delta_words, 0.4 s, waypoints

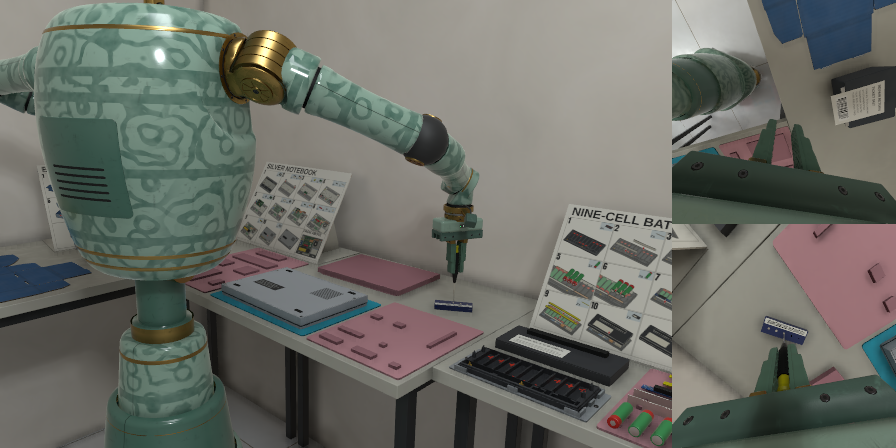R 290 402 1300, 1 100 -1, -94 0 -34, 12. L -590 307 1505, 0 100 1, -25 -1 97, 22. Base. Camera 506, 0 22 97, 100 -1 0

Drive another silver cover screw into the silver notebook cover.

R up 2 away 1 tipaway 0 close 12 L right 0 B500500500
